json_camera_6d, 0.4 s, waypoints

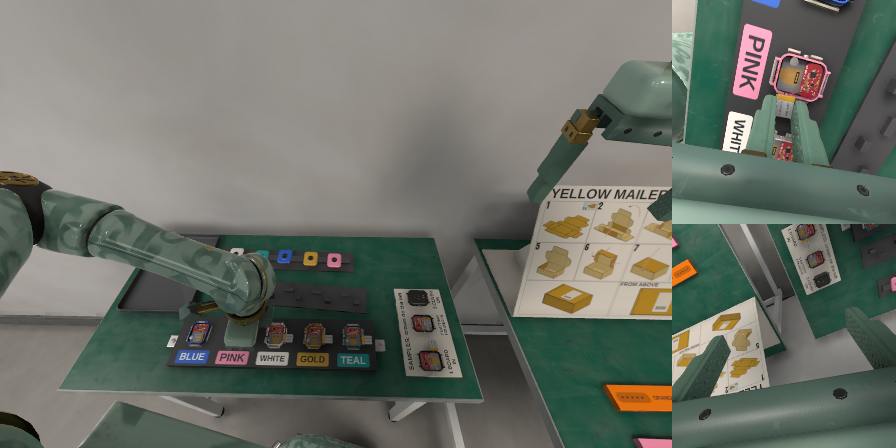R 282 -27 276, 0 68 74, -98 -16 15, 110. L -179 225 531, -20 67 71, -2 -73 68, 16. Base. Camera 584, 0 -68 -74
{"right": {"position": [0.282, -0.027, 0.276], "rotation": [-0.221, 0.718, -0.660, -0.975, -0.163, 0.148], "gripper": 0.110}, "left": {"position": [-0.179, 0.225, 0.531], "rotation": [-0.980, -0.120, -0.160, -0.022, -0.730, 0.684], "gripper": 0.016}, "base": [0.000, 0.000, 0.000]}

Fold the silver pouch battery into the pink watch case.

{"right": {"position": [0.282, -0.027, 0.276], "rotation": [-0.221, 0.719, -0.659, -0.975, -0.163, 0.149], "gripper": 0.110}, "left": {"position": [-0.184, 0.223, 0.528], "rotation": [-0.993, 0.096, 0.075, -0.019, -0.730, 0.683], "gripper": 0.013}, "base": [0.000, 0.000, 0.000]}
